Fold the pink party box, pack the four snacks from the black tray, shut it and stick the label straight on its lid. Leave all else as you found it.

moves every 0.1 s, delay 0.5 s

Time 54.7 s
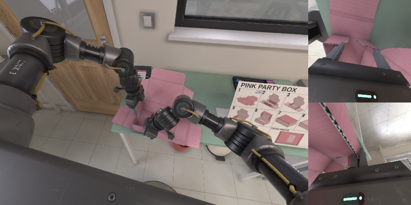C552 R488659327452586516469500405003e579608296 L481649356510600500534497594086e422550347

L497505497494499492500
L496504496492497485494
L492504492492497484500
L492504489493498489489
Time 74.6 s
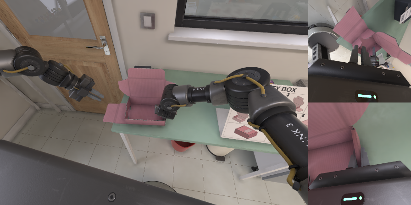C552 R517661362503583556600500496009e566568316 L437628356553584513568449553010e360549304

R501509503
R501510503
R501509504500500500500
R501511504499500500500
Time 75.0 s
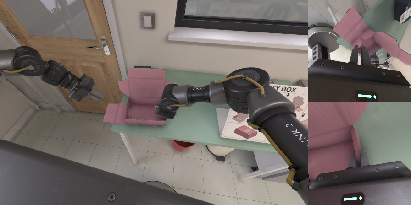C552 R517662362503583555600500496009e566568316 L436628356553584513568449553010e360549304

R501512505498500500500
R501512505
R502512506499501500500
R502512506
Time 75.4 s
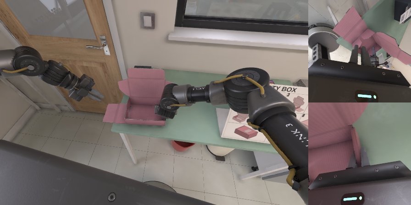C552 R517662362503584554600500496009e566568316 L436628356553584512568449553010e360549304

R502513506
hold
hold
hold
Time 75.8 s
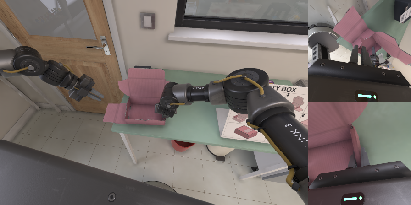C552 R517663362502586551600500496010e565568316 L436628356553584513568449553010e360549304

R501508503 L490514505506508497503
R501504502502500500490 L479527506512516494497
R501503501 L469537506517521492500
R500502500 L468537505519522491487
R500501500 L469539504520522491500
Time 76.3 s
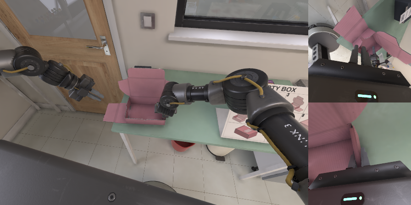C552 R517663363502587550600500496010e565569316 L436628356553584513568449553010e360549304

L474542504520521492500
L483550503518519493500e514521520
L492559502516516494500
L504561501513513495500
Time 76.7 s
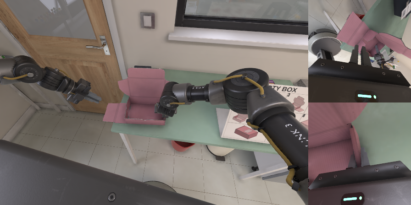C552 R517663362502587550600500496009e565568315 L432634356559580513571442539009e358552300

L515556499510510496500
L529540498
L537522498
L532495499
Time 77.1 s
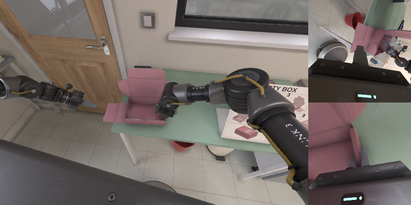C552 R517663362502586551600500496009e566568315 L421649358571570514570429503000e359558301

L520475500
L511461501
L512458499
L516456499
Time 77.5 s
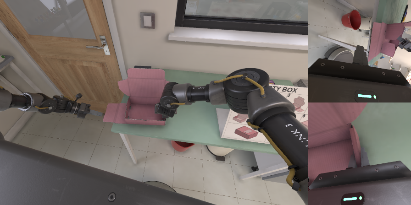C552 R517663361502586550600500496009e566568314 L423670357577563511564426480000e369573310

L519456499500500502500
L524459500500499506500e493475496
R500502500501500499500 L530464499501498511500e499476503
L536471499501497515500e508478514
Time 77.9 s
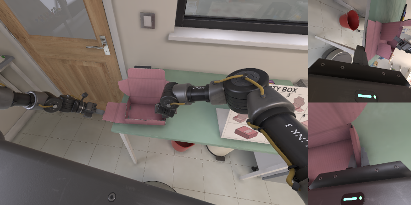C552 R517663362503586550600500495009e566568315 L433666358577563512564426479000e368569311

L541477498501496518500
L543484498500495523500
L543489498501494526518
L536495499501493529500
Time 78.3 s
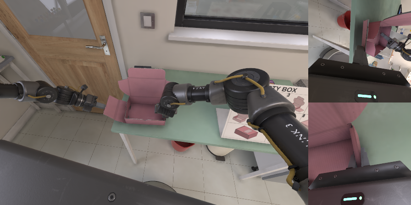C552 R517663362502586551600500495009e566568315 L440650357575565513566428480000e364560307

L526501499502492530540
L516507501503492530540
L511511503505493527540e586482543
L511518508508494520534
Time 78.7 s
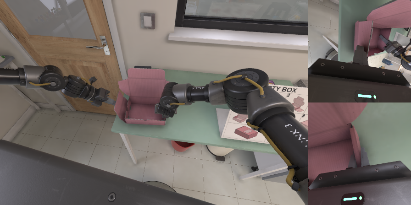C552 R517663362503586551600499495009e566568315 L454641357558580517581444483000e369553315

L511527512511496514517
L509536517514497507500e536536512
L503539521517499502479e513546503
L495536523518499499500e497545496
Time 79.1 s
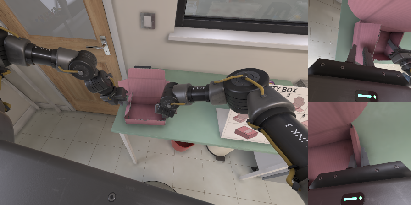C552 R517663361502586551600500496009e566568315 L464641356523595522597479490027e394544336

L488530522518500499481e487540492
L489520516513500500500e487528493
L494510508507500500490e491516495
L496505503502499500486
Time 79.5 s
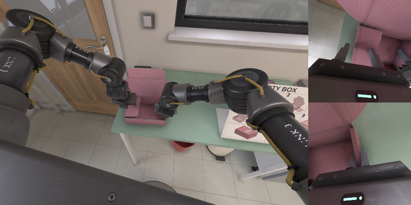C552 R517664362503587550600500495009e565568315 L468649360502593535600500495059e417548346

L495504501500499501490
L494505501500499501490
L493505501500499502491
L493505501500499502491
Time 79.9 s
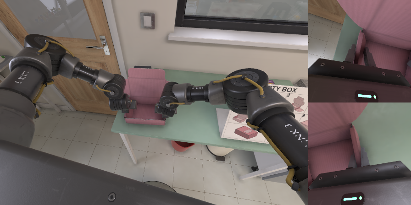C552 R517664361503587550600500495009e565568315 L466660367503584554600500495026e415562344

hold
L495507501
L496509501
L496511501
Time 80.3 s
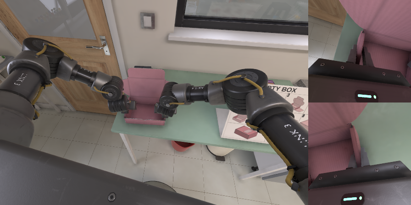C552 R517664362503587550600500495009e565569315 L465660368504583556600499495017e412563343

L496514501499499502497
L496516501
L497515501
L497516501
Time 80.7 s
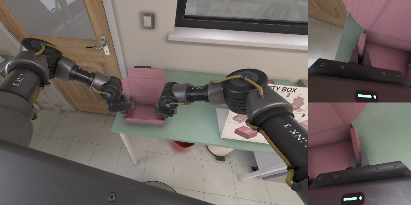C552 R517664362503587549600500495009e565569315 L465660368504583556600499495010e411563343

L496517501
hold
hold
hold
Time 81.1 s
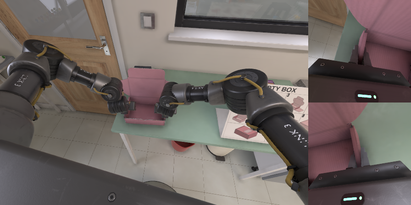C552 R517664362503587549600500494009e565569315 L464662368503583556600500495010e412564343

R500496502502499499514 L496505502503499500512
R500489501502499499515 L496495502502499500514
R500477500499499500500 L496482499499499501500
R499468496495499500500 L499469494495499501500
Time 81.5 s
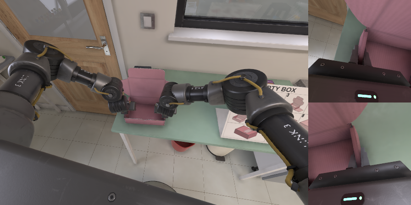C552 R517664362503587549600500494009e564569315 L464663368503584554600500494010e412565343

R499459491489500501500 L500459486489500501500e501463503
R502455487485501501500 L499455481483499500500e495455502
R513450483483501501500 L492451480480494494500
R524449478484502501505 L484450480480488488500
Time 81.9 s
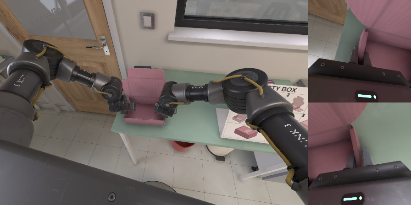C552 R517662361503587550600499494024e565568315 L464663367503585553600500494010e411564342

R536453472488506501500 L477447480483484485505
R543458466493509500510e538450493 L476444481487482485503
R548463463497511500500e537441488 L477441482490482486500
R552465462498513500505e538443484 L477439484491481487500
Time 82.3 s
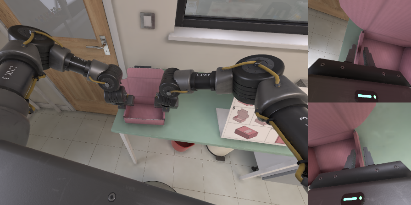C552 R517648359502592540600500495024e567557316 L463649364503591542600500495024e410552343

R552468461499514500500e541453480 L477440484492481487500
R551468462499513500505e538456477 L477440485492482487503
R550468463499513500500e539459473 L477441485492482487500
R551467463499513500506e541465470 L477443486493483488500
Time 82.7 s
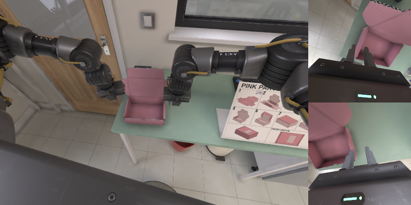C552 R528631349503597525599500489034e580543315 L457630357513596524598484514029e393539334

R550468462499513500500e542469467 L485463489495488492500
R551468462499513500505e538461460 L494483494
R551468463499514500500e536460455
R551468464499514500505e539466450
